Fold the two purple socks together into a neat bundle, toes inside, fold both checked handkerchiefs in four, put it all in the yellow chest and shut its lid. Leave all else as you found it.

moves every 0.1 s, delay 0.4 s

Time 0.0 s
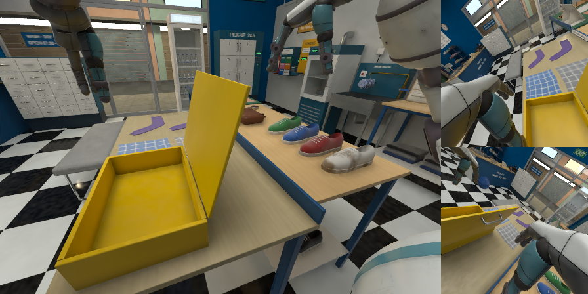C528 R551507371500600500431500572119t521486652i530630654m506630655e639541338 L427519356500600500569500428119t521514652i530370654m506370654e388498242 E457528

hold
R500497500 L500497500
R501490499e501491499 L501489499e501492500
R501481499e502482498 L501480499e502484499
R501474498e502474497 L501473499e504477498
R500472498e503470496 L501472499e505478499
R500475500e503474497 L500475500e504480499
R499479501e502477497 L500479500e503480498
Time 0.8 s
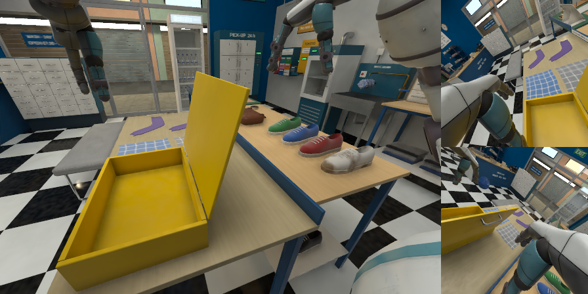C528 R551506371500600500431500573119t521486652i530630654m506630655e639541338 L427519356500600500569500428119t521514652i530370654m506370654e388499242 E457528

R499483502e502481498 L499483501e502483498
R499484501e502481497 L499485501e501485499
R499487501e502486498 L499489501e500486499
L499496501
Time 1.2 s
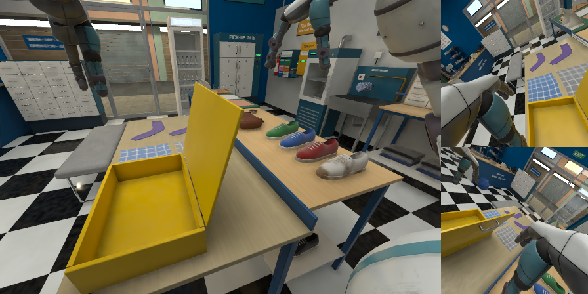C528 R549504373501600500431500573119t521486652i530630654m506630655e638538339 L426517357500600500569500428119t521514652i530370654m506370654e388499244 E457528

R499501501
hold
hold
hold
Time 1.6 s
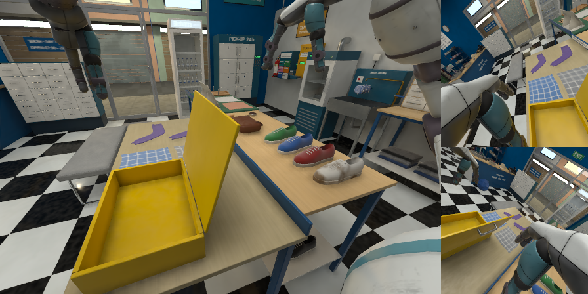C528 R548506374500600500431500573119t521486652i530630654m506630655e638539339 L424519359500600500569500428119t521514652i530370654m506370654e387500245 E457528

L501499499 E504500
E523502
E554504
E589507
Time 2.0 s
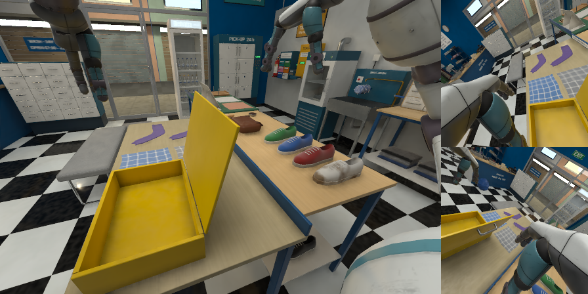C528 R547507375501600500431500573119t521486652i530630654m506630655e638538339 L424520359500600500569500428119t521514652i530370654m506370654e387500245 E457528

E615509
E625510
E616509
E590507
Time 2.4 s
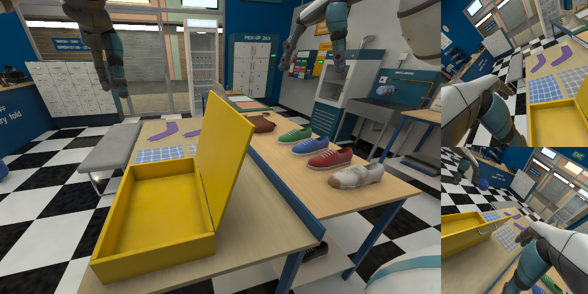C529 R564507368500600500440500580119t521486652i530630654m506630655e650538322 L440519367500600500560500420119t521514652i530370654m506370654e390500258 E464529

hold
hold
hold
hold
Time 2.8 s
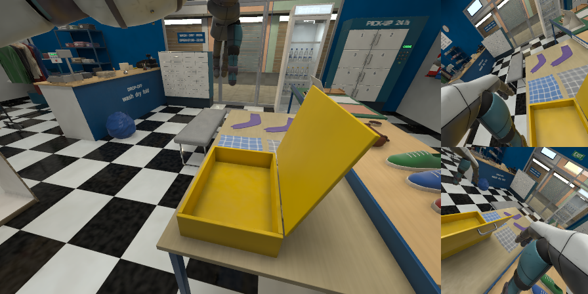C531 R623506323500600500486500599119t521486652i530630654m506630655e676538242 L513519381500600500515500401119t521514652i530370654m506370654e417499309 E492531

hold
hold
hold
hold
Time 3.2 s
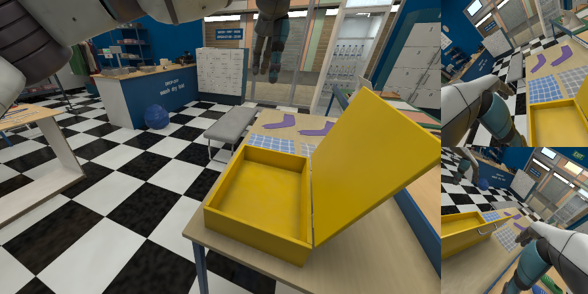C531 R634506306500600500499500600119t521486652i530630654m506630655e676537219 L533518379500600500502500400119t521514652i530370654m506370654e428499320 E500532

B501502500
B502504499
B503507499
B504510498
B506513498
B507515497
B508517497
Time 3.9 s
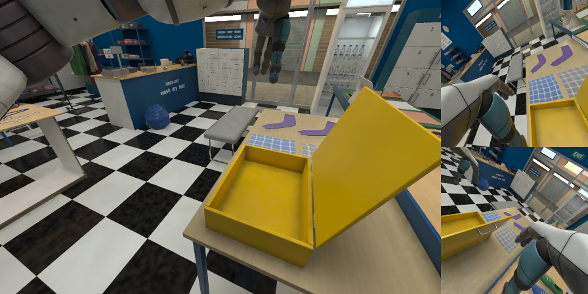C531 R634506306500600500499500600119t521486652i530630654m506630655e676537219 L533518379500600500502500400119t521514652i530370654m506370654e428499320 E500532

B509520497
B511522497
B512525496
B513527496
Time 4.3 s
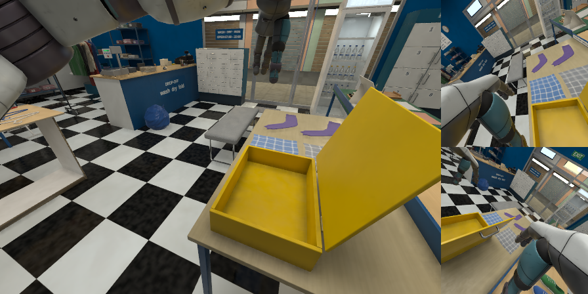C531 R634506306500600500499500600119t521486652i530630654m506630655e677537219 L533518379500600500502500400119t521514652i530370654m506370654e429499320 E500532

B513529495
B514530495
B515532494
B516534494
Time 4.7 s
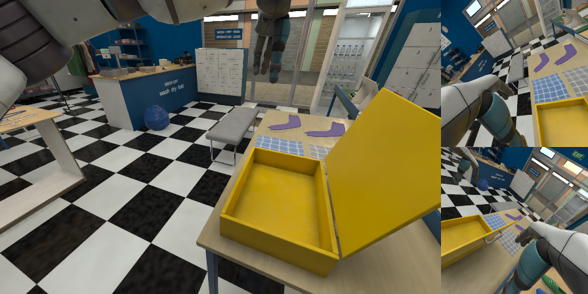C531 R634506306500600500499500600119t521486652i530630654m506630655e677537218 L533518379500600500502500400119t521514652i530370654m506370654e429499319 E500532

B517536494
B518537494
B518538494
B518539494
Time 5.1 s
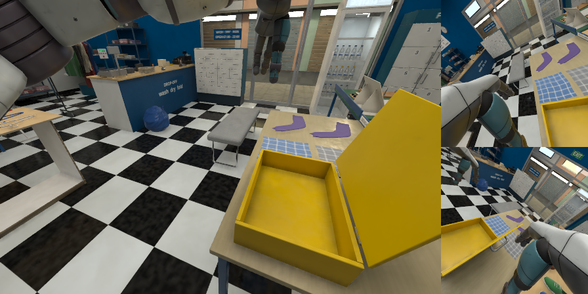C531 R634506306500600500499500600119t521486652i530630654m506630655e677537219 L533518379500600500502500400119t521514652i530370654m506370654e430499319 E500532

B519540494
B519541493
B519542493
B520542493
